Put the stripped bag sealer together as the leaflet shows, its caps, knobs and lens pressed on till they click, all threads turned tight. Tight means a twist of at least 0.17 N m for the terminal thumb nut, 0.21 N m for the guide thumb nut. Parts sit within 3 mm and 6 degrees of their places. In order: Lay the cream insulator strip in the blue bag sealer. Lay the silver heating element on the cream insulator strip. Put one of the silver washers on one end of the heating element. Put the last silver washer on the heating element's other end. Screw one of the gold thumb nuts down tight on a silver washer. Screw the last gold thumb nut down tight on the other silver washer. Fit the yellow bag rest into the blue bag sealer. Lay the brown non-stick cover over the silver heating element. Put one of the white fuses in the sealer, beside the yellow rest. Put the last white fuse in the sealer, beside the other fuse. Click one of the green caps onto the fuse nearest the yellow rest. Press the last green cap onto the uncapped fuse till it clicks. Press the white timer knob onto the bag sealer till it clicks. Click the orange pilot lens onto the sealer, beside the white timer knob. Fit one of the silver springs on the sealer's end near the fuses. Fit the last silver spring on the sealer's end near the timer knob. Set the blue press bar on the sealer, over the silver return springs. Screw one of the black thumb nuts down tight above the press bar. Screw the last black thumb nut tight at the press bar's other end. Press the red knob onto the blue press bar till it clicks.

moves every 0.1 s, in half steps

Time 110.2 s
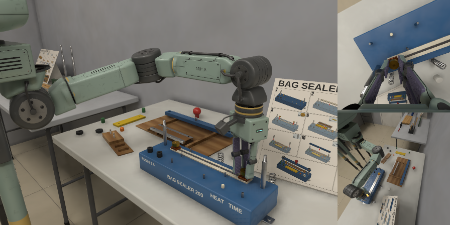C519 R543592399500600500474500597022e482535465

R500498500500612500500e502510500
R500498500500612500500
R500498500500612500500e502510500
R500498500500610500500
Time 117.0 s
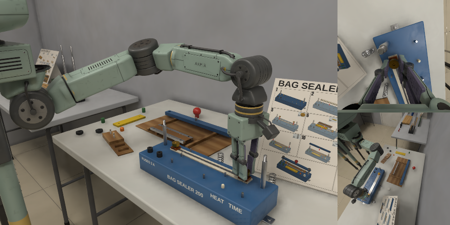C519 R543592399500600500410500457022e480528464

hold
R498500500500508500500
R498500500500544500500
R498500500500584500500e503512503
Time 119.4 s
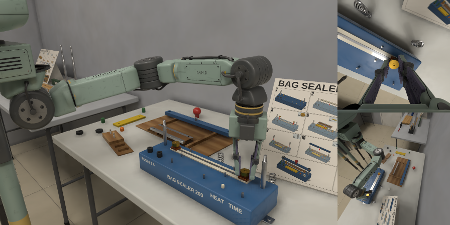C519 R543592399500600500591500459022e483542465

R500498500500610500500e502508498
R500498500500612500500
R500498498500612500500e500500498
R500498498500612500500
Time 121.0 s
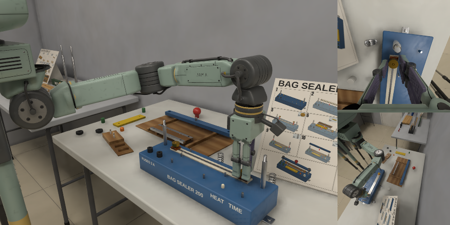C519 R543591399500600500435500424029e483545465

R502502500500494500500
R502502500500456500500
R500500500500416500500e498494502
R500500500500394500500
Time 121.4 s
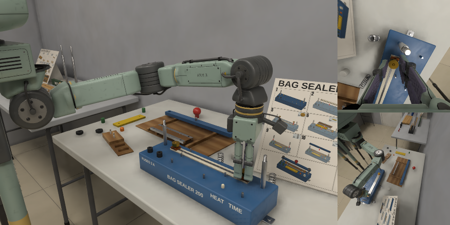C519 R543592399500600500460500408029e483545465

R500500500500392500500e498492502
R500500500500388500500
R500500500500392500500e497494503
R500500500500390500500
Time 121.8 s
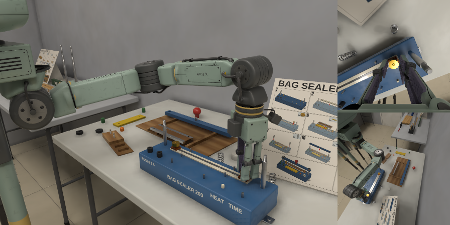C519 R543592399500600500535500406029e483543465

R500500500500390500500e498490502
R500500500500390500500
R500498500500390500500e498490502
R500500500500388500500
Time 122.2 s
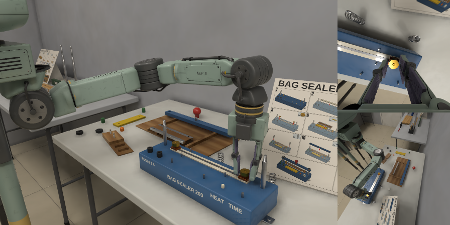C519 R543592399500600500591500459029e483542465

R500500500500390500500e498490502
R500500500500390500500
R500498502500392500500e498490502
R500500500500392500500
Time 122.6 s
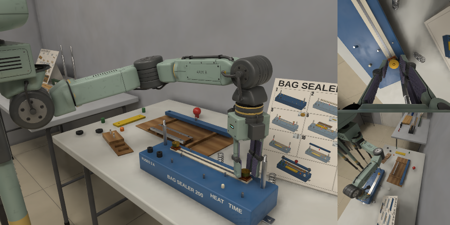C519 R543592399500600500594500534029e483540465

R500500500500388500500e498488500
R500500500500392500500
R500500500500392500500e496484501
R500500500500390500500
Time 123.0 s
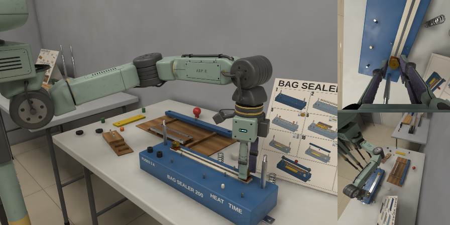C519 R543592399500600500541500591029e482538465

R500500500500392500500
R500500500500390500500e498488498
R500500500500390500500
R500498500500388500500e496482499
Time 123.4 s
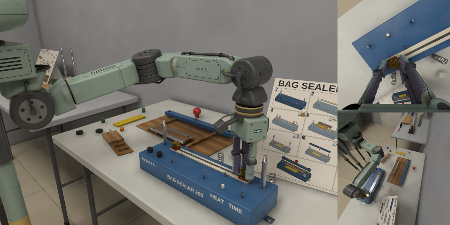C519 R543592399500600500466500594029e482536465

R500500500498390500500
R500500500500390500500e496484499
R500502502500390500500
R500498500500392500500e497482497
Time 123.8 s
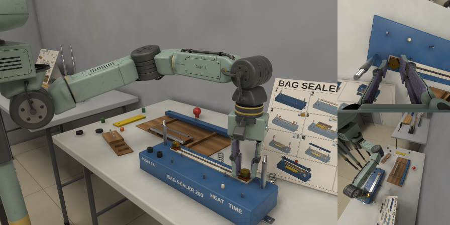C519 R543592399500600500409500542029e481533465

R500500500500392500500
R500500500500390500500e497482495
R500500500500398500500
R500500500500432500500
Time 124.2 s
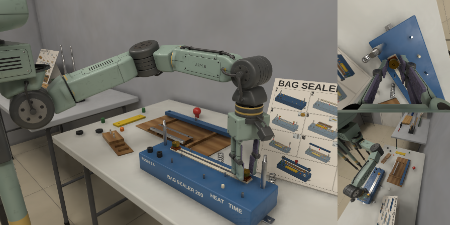C519 R543592399500600500406500467029e480529464

hold
R500500500500496500500
R500500500500500500484
hold
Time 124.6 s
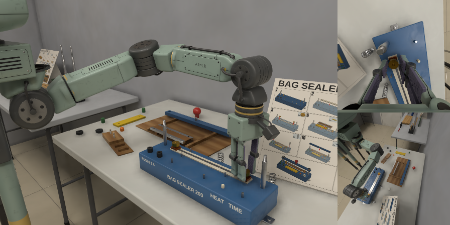C519 R543592399500600500410500457029e480529464

hold
hold
hold
hold
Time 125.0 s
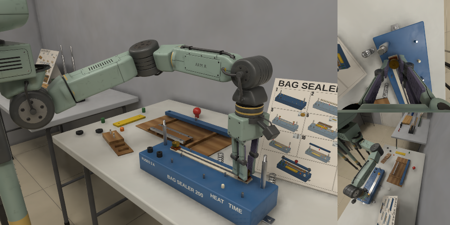C519 R543592399500600500410500457023e480529464

hold
hold
R498498500500508500500
R498498500500544500500e500502502
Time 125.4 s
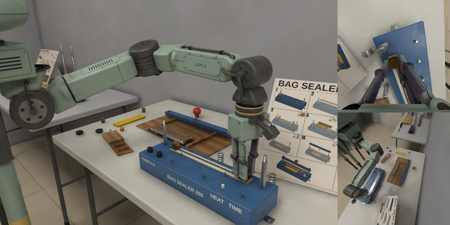C519 R543592399500600500409500458022e480529464

R498498500500584500500
R498498500500604500500e503514503
R498498500500610500500
R498498500500610500500e502510502
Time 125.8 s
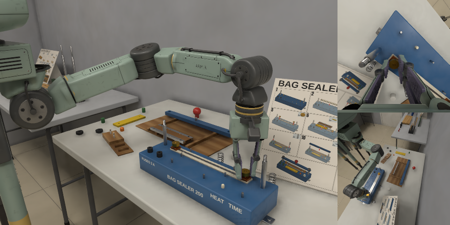C519 R543592399500600500403500522022e481532465

R498498500500612500500
R498498500500610500500
R498498500500614500500e504514501
R498498500500612500500
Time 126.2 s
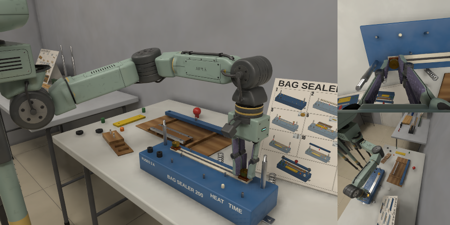C519 R543592399500600500446500584022e482535465

R500498502500612500500e502510502
R500498502500610500500
R500498502500610500500e502508500
R500498500500610500500
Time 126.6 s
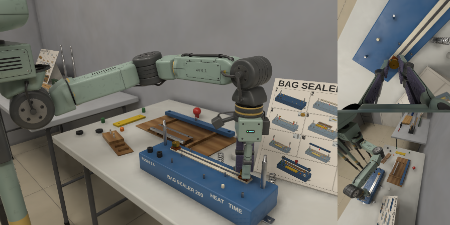C519 R543592399500600500524500597022e482538465

R500498500500608500500
R500498500500608500500e502508498
R500498500500608500500
R500498500500612500500e502506498
